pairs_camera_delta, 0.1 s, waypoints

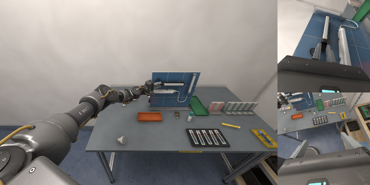R 465 158 65, 12 18 98, 99 -6 -11, 110. L 161 -61 858, 87 -30 40, 0 80 61, 17. Base. Head 26 37. Camera 744, 0 -80 -60

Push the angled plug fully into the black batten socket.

R: position x=+1 y=+0 z=+1 | L: position x=+10 y=-1 z=+2 rotation rx=+0.0 ry=-0.1 rz=-0.2 grip=-17 | base forward=+0 left=+0 turn_left=+0.0 | head pan=-0.6 tilt=+0.0
